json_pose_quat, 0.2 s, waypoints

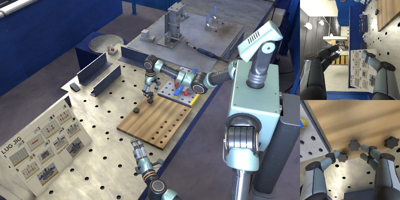R 599 -364 88, -1 0 -100, 49 87 -1, 52, tips 0 -35 146, 12 34 147, -12 34 147. L 501 201 255, 65 -76 2, 5 2 -100, 55, tips 0 37 145, 12 -35 146, -12 -35 146. Base. Camera 168 953 1283, 24 -70 -67, -96 -29 -3
{"right": {"position": [0.599, -0.364, 0.088], "rotation": [0.004, -0.254, -0.967, 0.002], "gripper": 0.052, "thumb": [0.000, -0.035, 0.146], "index": [0.012, 0.034, 0.147], "middle": [-0.012, 0.034, 0.147]}, "left": {"position": [0.501, 0.201, 0.255], "rotation": [0.265, -0.229, 0.663, -0.662], "gripper": 0.055, "thumb": [0.000, 0.037, 0.145], "index": [0.012, -0.035, 0.146], "middle": [-0.012, -0.035, 0.146]}, "base": [0.000, 0.000, 0.000]}

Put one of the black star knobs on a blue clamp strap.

{"right": {"position": [0.605, -0.353, 0.064], "rotation": [0.002, -0.236, -0.972, 0.002]}, "left": {"position": [0.501, 0.200, 0.255], "rotation": [0.265, -0.229, 0.663, -0.661], "gripper": 0.056, "index": [0.012, -0.036, 0.146], "middle": [-0.012, -0.036, 0.146]}}
